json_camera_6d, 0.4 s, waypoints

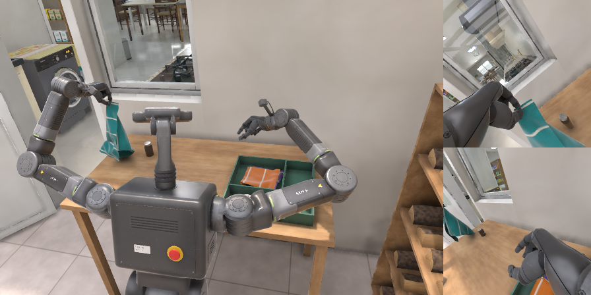R 78 -54 1265, -72 61 32, -8 -53 85, 17, tips 15 24 124, 15 70 125, 7 43 74, -10 40 66, -21 39 59. L -490 -195 1329, 21 57 79, -31 81 -50, 0, tips 15 -42 123, 17 -53 124, 7 -45 63, -10 -43 56, -22 -42 51. Base. Camera 1605, -6 -84 -53
{"right": {"position": [0.078, -0.054, 1.265], "rotation": [-0.685, -0.588, -0.430, -0.077, -0.529, 0.845], "gripper": 0.017, "thumb": [0.015, 0.024, 0.124], "index": [0.015, 0.070, 0.125], "middle": [0.007, 0.043, 0.074], "ring": [-0.010, 0.040, 0.066], "little": [-0.021, 0.039, 0.059]}, "left": {"position": [-0.490, -0.195, 1.329], "rotation": [0.926, 0.141, -0.350, -0.311, 0.809, -0.499], "gripper": 0.000, "thumb": [0.015, -0.042, 0.123], "index": [0.017, -0.053, 0.124], "middle": [0.007, -0.045, 0.063], "ring": [-0.010, -0.043, 0.056], "little": [-0.022, -0.042, 0.051]}, "base": [0.000, 0.000, 0.000]}

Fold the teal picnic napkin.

{"right": {"position": [0.079, -0.054, 1.265], "rotation": [-0.685, -0.588, -0.430, -0.077, -0.528, 0.846], "gripper": 0.017, "thumb": [0.015, 0.024, 0.124], "index": [0.015, 0.069, 0.125], "middle": [0.006, 0.043, 0.074], "ring": [-0.010, 0.040, 0.066], "little": [-0.021, 0.039, 0.059]}, "left": {"position": [-0.443, -0.237, 1.279], "rotation": [0.922, 0.155, -0.354, -0.334, 0.781, -0.527], "gripper": 0.000, "thumb": [0.017, -0.051, 0.119], "index": [0.018, -0.044, 0.120], "middle": [0.007, -0.045, 0.063], "ring": [-0.010, -0.043, 0.056], "little": [-0.021, -0.041, 0.051]}, "base": [0.000, 0.000, 0.000]}
